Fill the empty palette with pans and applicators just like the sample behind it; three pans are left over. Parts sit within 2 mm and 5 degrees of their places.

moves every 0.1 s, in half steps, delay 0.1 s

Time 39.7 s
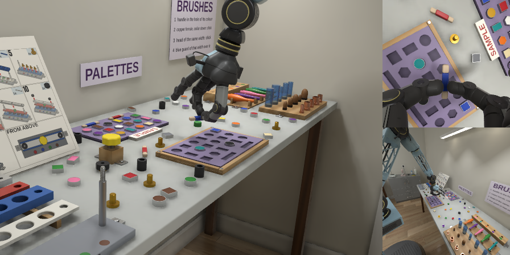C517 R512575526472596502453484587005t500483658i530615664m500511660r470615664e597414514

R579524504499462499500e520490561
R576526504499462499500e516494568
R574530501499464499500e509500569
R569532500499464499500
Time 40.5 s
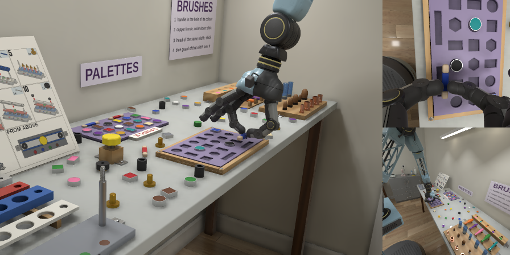C517 R540585526475596489418485555005t500483658i530615664m500511660r470615664e602412539

R503502500
hold
hold
hold
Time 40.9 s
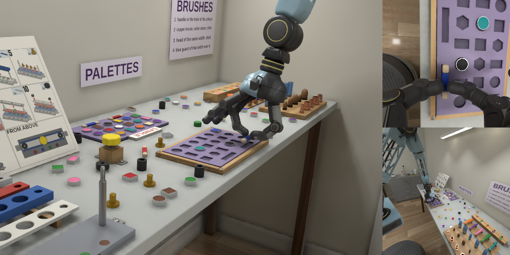C517 R541586526475596489416485553005t500483658i530615664m500511660r470615664e602413541

R500506503
R500514506
R500518506
R500516503
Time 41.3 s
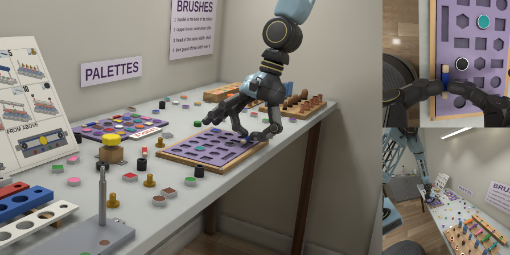C517 R541588526475596489416485553005t500483658i530615664m500511660r470615664e601414542

R500512500
R500510500
R500504500
hold
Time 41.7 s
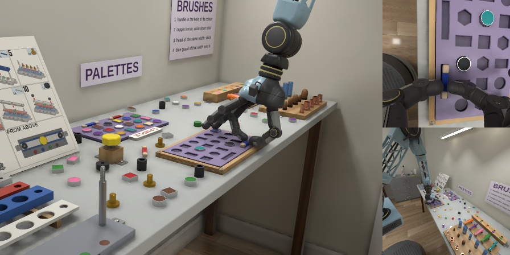C517 R541590527475596489416485553005t500483658i530615664m500511659r470615664e598416544

hold
Rm500499500
R500500500t500501500m500499500
R500498500t500499500m500501500
R500494500
R500488500t500498500m500502500
R499482504i500504498m500503500r500504498
